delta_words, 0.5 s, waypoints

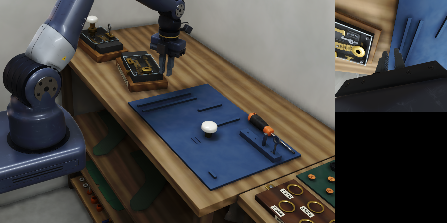R 37 658 1310, -1 100 -1, 84 1 -54, 18. Base. Camera 755, 4 53 85, 100 -7 0

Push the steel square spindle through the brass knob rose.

R right 129 near 132 cw 12 tipright 1 B500500500
